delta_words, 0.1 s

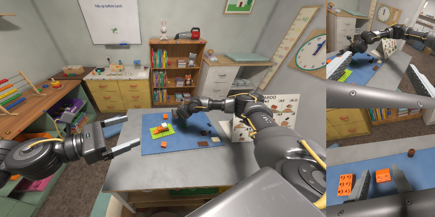R 106 569 644, -12 67 74, 99 0 16, 42. L -109 275 226, 85 13 51, 52 -7 -85, 110. Base. Camera 1408, 0 64 77, 100 0 0

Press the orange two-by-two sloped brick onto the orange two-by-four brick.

R down 6 away 2 tipaway 0 L right 0 B500500500
